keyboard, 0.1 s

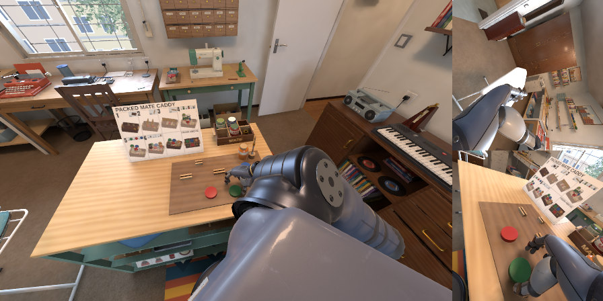R 43 619 345, -13 98 -16, -79 0 62, 71, tips 15 4 125, 24 90 125, 6 90 125, -10 40 66, -21 39 60. L -607 102 -82, -67 -17 72, 71 -42 57, 96, tips 15 12 123, 21 -106 124, 4 -106 125, -13 -107 122, -28 -104 102. Base. Head -57 47. Camera 675, 0 74 68, 100 0 0

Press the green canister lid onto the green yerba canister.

R> x1
